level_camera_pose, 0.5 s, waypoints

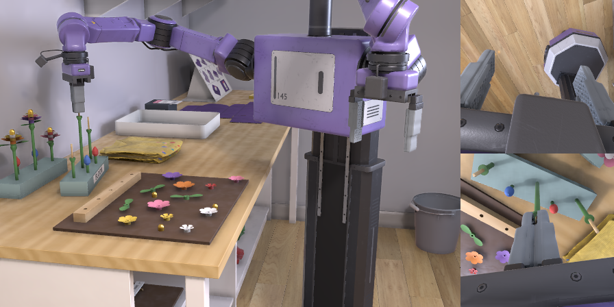R -417 272 1517, 0 100 0, -54 0 84, 4. L 269 230 964, 0 100 0, -74 0 67, 94. Base. Camera 484, 0 26 97, 100 0 0
R396568629500600500446500584004 L567557491500600500426500567094 B500500500

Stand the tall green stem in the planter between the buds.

R396574629500600500445500584022
